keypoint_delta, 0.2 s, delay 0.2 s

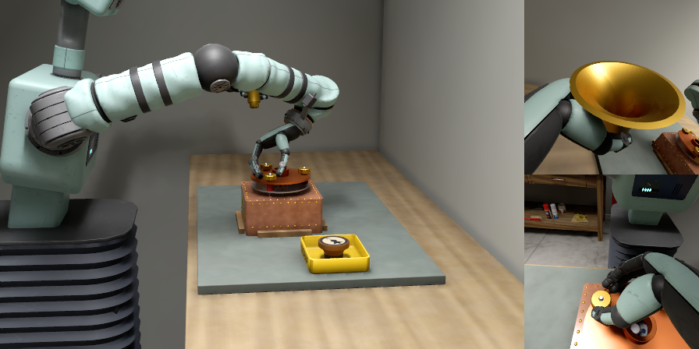R 13 379 1510, -6 79 -62, -96 13 26, 28, tips 13 20 104, 20 59 105, 6 61 105. L -24 285 1971, 9 31 -95, -100 0 -9, 27, tips 13 -19 104, 20 -58 105, 5 -60 105. Base. Camera 1363, 0 25 97, 100 1 0

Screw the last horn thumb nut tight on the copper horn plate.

R502504498494500500505499498t500500500i500494500m499494500 L501500499515500502485500499t501488497i499506499m500507498 B500500500
